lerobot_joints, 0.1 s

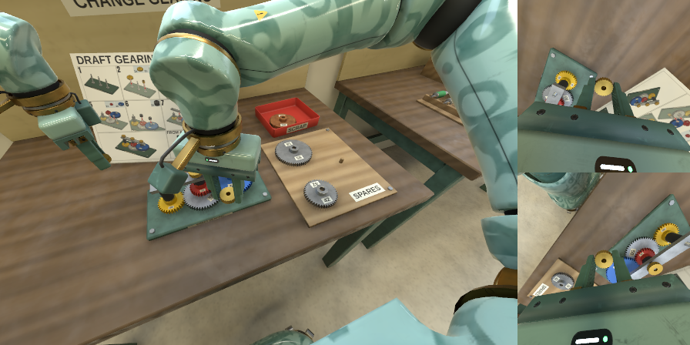R joints 132 21 -99 117 -96 95 -86, 414 -41 139, -1 1 -100, 52 85 0, 30. L joints 110 34 -80 84 -134 128 115, 600 193 137, 0 0 -100, 94 35 1, 31. Torso joints 175. Base. Camera 217 -27 413, 62 -23 -75, -35 -94 0
{"right_j1.pos": 132.3, "right_j2.pos": 21.4, "right_j3.pos": -99.5, "right_j4.pos": 116.7, "right_j5.pos": -96.4, "right_j6.pos": 95.3, "right_j7.pos": -85.9, "right_grip.pos": 28, "left_j1.pos": 110.3, "left_j2.pos": 33.6, "left_j3.pos": -80.1, "left_j4.pos": 83.7, "left_j5.pos": -134.4, "left_j6.pos": 127.9, "left_j7.pos": 115.0, "left_grip.pos": 28, "t1.pos": 175.2, "forward.pos": 0.0, "left.pos": 0.0, "turn_left.pos": 0.0}

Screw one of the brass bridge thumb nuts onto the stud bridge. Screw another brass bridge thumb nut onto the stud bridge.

{"right_j1.pos": 132.4, "right_j2.pos": 22.4, "right_j3.pos": -103.0, "right_j4.pos": 107.6, "right_j5.pos": -97.0, "right_j6.pos": 96.6, "right_j7.pos": -97.1, "right_grip.pos": 23, "left_j1.pos": 109.3, "left_j2.pos": 30.1, "left_j3.pos": -78.1, "left_j4.pos": 89.8, "left_j5.pos": -134.5, "left_j6.pos": 129.7, "left_j7.pos": 123.6, "left_grip.pos": 24, "t1.pos": 175.1, "forward.pos": 0.0, "left.pos": 0.0, "turn_left.pos": 0.0}
